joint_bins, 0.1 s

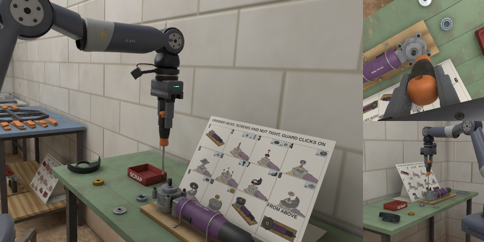R joints -14 33 55 0 91 2, 557 127 269, 1 0 -100, -21 98 0, 31. Torso joints 453. Camera 348 -617 411, 32 93 -17, 95 -32 6

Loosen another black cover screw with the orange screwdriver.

128 125 132 126 127 171 1 128
